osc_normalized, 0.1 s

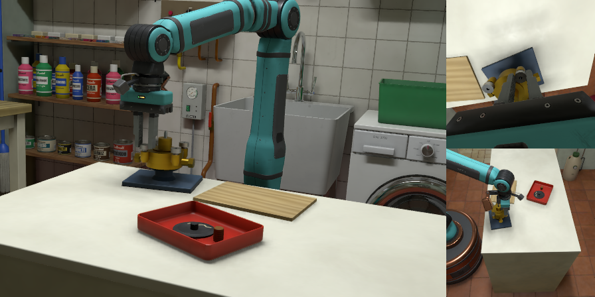R 576 -30 102, 0 0 -100, 23 -97 0, 23. Camera 1495 763 351, -83 -52 -21, -54 84 6

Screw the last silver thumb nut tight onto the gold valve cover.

[0.000, 0.000, 0.000, 0.000, 0.000, 0.000, 1.00]
